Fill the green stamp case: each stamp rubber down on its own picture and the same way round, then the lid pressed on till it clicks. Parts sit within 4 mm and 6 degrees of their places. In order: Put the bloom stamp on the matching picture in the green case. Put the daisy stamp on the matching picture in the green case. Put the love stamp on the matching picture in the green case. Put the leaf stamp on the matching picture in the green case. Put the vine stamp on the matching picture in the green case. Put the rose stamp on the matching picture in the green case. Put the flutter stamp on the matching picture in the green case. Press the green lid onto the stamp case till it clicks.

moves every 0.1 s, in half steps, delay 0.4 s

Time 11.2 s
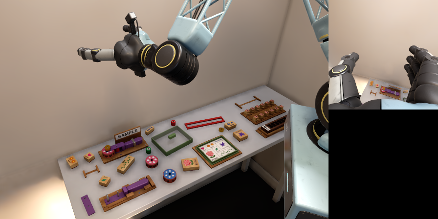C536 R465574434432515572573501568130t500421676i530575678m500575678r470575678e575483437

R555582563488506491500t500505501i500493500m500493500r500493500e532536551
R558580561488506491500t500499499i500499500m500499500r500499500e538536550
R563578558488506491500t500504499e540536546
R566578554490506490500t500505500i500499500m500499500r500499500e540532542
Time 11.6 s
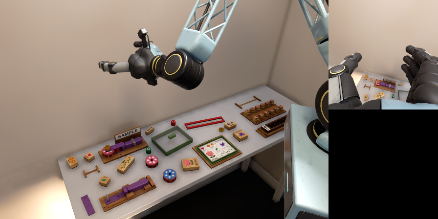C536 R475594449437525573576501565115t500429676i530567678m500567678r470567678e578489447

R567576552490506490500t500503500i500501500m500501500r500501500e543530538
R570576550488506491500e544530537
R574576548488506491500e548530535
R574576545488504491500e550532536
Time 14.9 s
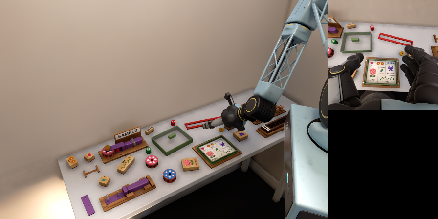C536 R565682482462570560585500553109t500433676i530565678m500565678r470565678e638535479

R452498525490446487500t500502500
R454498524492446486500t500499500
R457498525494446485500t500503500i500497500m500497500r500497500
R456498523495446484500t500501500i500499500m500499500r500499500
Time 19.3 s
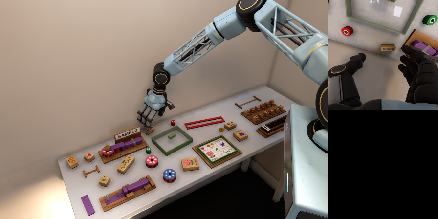C536 R489702514482598509434495425097t500439676i530558678m500558678r470558678e587560485

R498536504499500498500
R500538500
R498534501
R499532498
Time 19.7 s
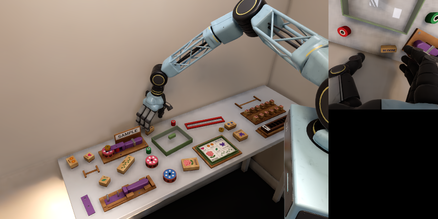C536 R487708515484599506433494426104t500435676i530563678m500563678r470563678e585567485

R502524499
R502518499
R500512500
hold
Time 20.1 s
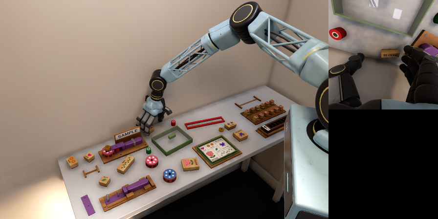C536 R487714515485599506434494425105t500435676i530563678m500563678r470563678e583573485

R500502500
hold
Rt500506500i500496500m500496500r500496500
Rt500510500i500493500m500493500r500493500
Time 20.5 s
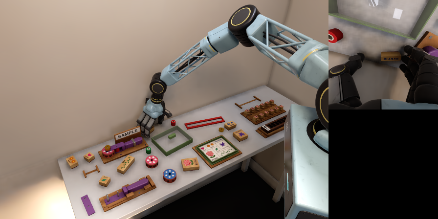C536 R487717515485599506434494426105t500435676i530563678m500563678r470563678e582575485

Rt500512500i500490500m500490500r500490500
Ri500489500m500489500r500489500
Ri500495500m500495500r500495500
Rt500504500i500495500m500495500r500495500
Rt500498500i500499500m500499500r500499500
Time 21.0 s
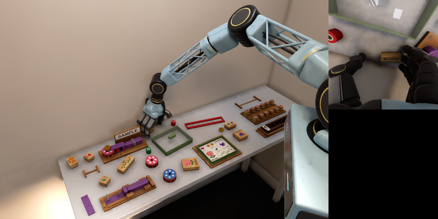C536 R487717515485599506434494425091t500443676i530557678m500557678r470557678e582575485

Rt500499500i500495500m500495500r500495500
Rt500501500i500499500m500499500r500499500
Rt500500499
Rt500504499i500499500m500499500r500499500
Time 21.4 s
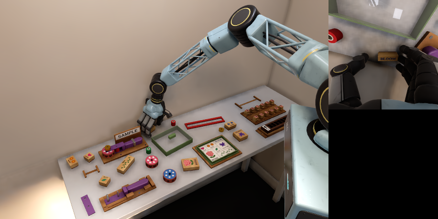C536 R487717515485599506434494426080t500447676i530550678m500550678r470550678e582575485

Rt500501500
Ri500499500m500499500r500499500
Rt500503500i500498500m500498500r500498500
Rt500502500
Rt500505500i500495500m500495500r500495500
Rt500507500i500493500m500493500r500493500
Rt500510500i500490500m500490500r500490500
Rt500512500i500489500m500489500r500489500
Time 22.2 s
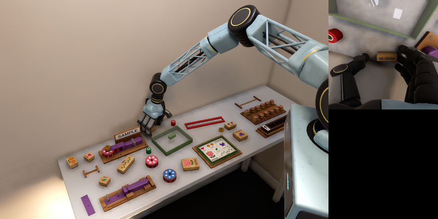C536 R487717515485599506434494426074t500450676i530547678m500547678r470547678e582575485

Rt500512500i500490500m500489500r500490500
Rt500503500i500499500m500499500r500499500
Rt500503499i500500499m500498499r500500499
Rt500506498i500500499m500496498r500500499
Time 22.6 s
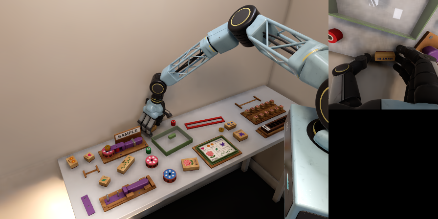C536 R487717515485599506434494426060t500457676i530539678m500540678r470539678e582575485

hold
Rt500507499i500497500m500493499r500497500
Rt500506499i500497500m500492499r500497500
hold
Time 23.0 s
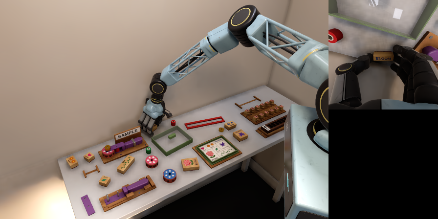C536 R487717515485599506434494426053t500462676i530534677m500538678r470534677e582575485

Ri500498500m500490499r500498500
Rt500506499
R502496499
R503476494
R507452489500504500500e517456502
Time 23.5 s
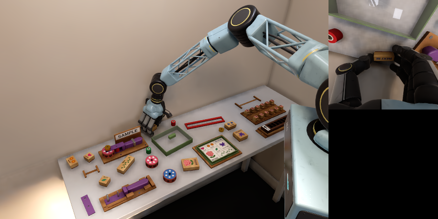C536 R487717515485599506434494426052t500463675i530531677m500538678r470531677e582575485

R515432487500518500500e519436501
R524430486500534500500
R532442491500546500500
R539460496500552500500
